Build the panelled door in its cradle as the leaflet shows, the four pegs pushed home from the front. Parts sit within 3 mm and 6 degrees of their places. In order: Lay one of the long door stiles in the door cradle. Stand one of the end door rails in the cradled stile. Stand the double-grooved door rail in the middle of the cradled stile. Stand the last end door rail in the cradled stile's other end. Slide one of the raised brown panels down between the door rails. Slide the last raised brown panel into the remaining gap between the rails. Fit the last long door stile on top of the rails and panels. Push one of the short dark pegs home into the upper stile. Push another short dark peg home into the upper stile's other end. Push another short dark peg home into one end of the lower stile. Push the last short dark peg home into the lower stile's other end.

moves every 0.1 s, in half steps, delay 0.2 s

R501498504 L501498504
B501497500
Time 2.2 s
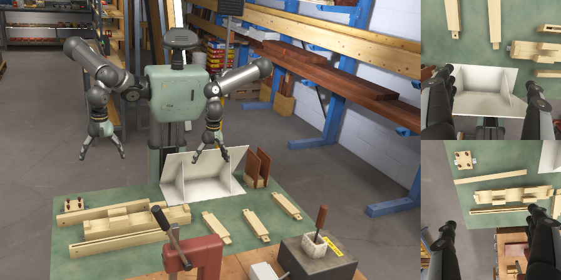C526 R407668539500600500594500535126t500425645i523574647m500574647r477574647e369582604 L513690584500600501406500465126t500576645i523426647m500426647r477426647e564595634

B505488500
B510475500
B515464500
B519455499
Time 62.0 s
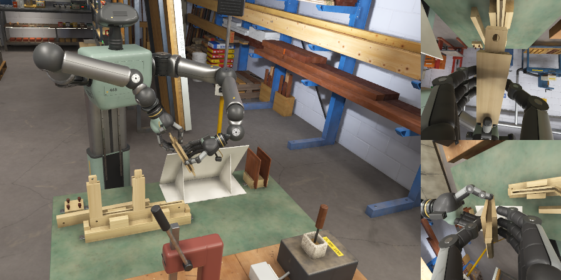C526 R475663563549586511417550477021t500479645i523518647m500518647r477518647e368576539 L487681567415549482522501402043t500531644i523470647m500470647r477470647e525615654

Rt500516493i500492497m500492497r500489496
Rt500524488i500489495m500489495r500486495
Rt500523489
Rt500523490i500488496m500488496
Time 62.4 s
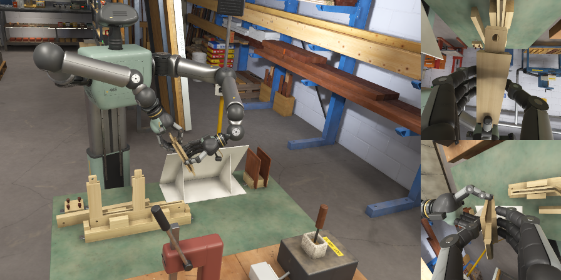C526 R475663563549586511417550477019t500480645i523516646m500516646r477516646e369576539 L487681567415549482522501402043t500531644i523470647m500470647r477470647e525615654

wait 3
Lt500488497i500508498m500508498r500507498
L498498502t500501500i500501500m500501500r500501500
Li500499500m500499500r500499500
L500496502
L511488506t500499500i500499500m500499500r500499500
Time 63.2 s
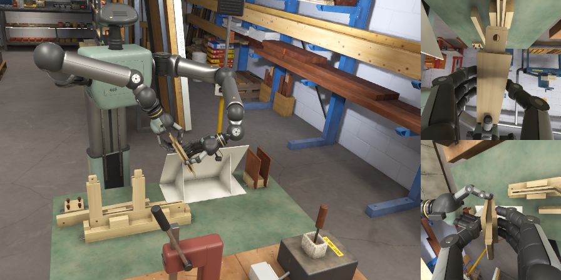C526 R475663563549586511417550477018t500481644i523517646m500517646r477516646e369576539 L487681567415549482521501402046t500533644i523470647m500470647r477469647e525615654

L529480511
L549472519502496498500t500501500i500498500m500498500r500498500
L563468529504492497500i500498500m500498500r500498500
R498500502500506502500 L568476546509484494500
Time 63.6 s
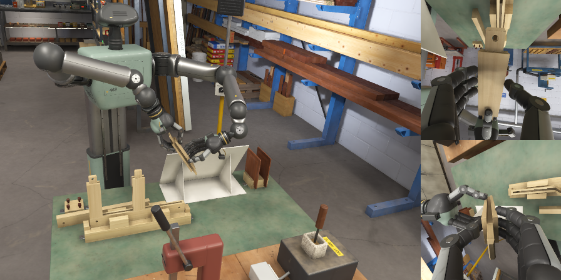C526 R475663563549586511417550477018t500481644i523517647m500517646r477517646e369576539 L492679568415550481522501402048t500534645i523468647m500468647r477468647e525613654

R498502502503512504500 L567486562514474489500i500499500
R501506504503520506500 L565490571516470489500
R503510504504526509500 L564490569516470489500
R502512502506532511500e537496513 L564492567516470489500
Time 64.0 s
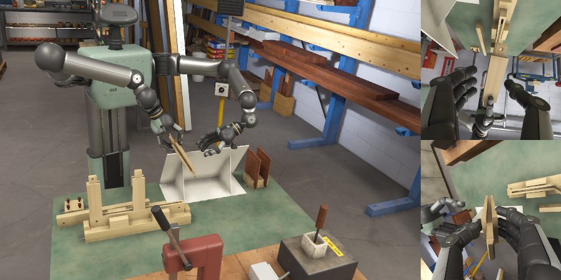C526 R475664563548587509414549483018t500481644i523517647m500517646r477517646e370576539 L508675579422556473537506407050t500534645i523467647m500466647r477466647e529608665

R502514498506534511500 L562494566516472489500
R502514498506534511500 L561494564518470488500
R502514500506534511500 L559496562518470488500
R500514500506534511500 L557500564516470489500
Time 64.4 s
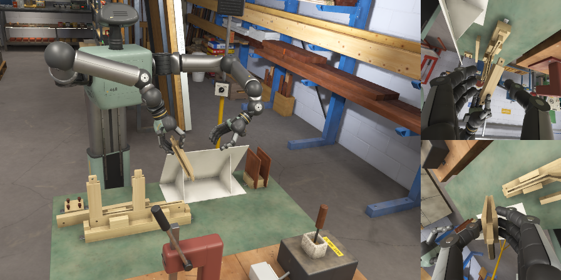C526 R476667563542591502409542506018t500481644i523517647m500517646r477517646e376576542 L523674593434566464557513419050t500534645i523466647m500466647r477466647e531605684

R502514500506534511500 L555502565516470489500
R502514500506534511500 L553506561516470489500
R502514500506534511500 L552510559516470489500
R502512498508534511500 L548514560517470491500
